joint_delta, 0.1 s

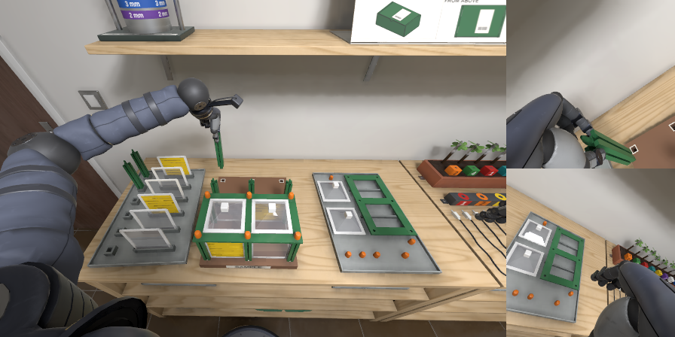R joints 43 99 -32 131 78 -65 41, 421 -370 350, 0 0 -100, 100 0 0, 96, tips 15 -12 123, 21 106 124, 4 106 125, -13 107 122, -28 104 102. L joints 82 57 -74 100 54 -81 60, 613 318 318, 2 1 -100, -95 -31 -2, 7, tips 17 -31 124, 16 -60 125, 7 -45 63, -11 -43 56, -22 -42 51. Torso joints 839. Base. Head 18 44. Camera 128 26 694, 68 22 -70, 31 -95 0

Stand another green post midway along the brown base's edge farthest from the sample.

R502500503499504497498500t500500500r500500500l500500500 L482439470453462528533493t504467485i507533483m500500500r500500500l501501501 T498 B500500500 E500500
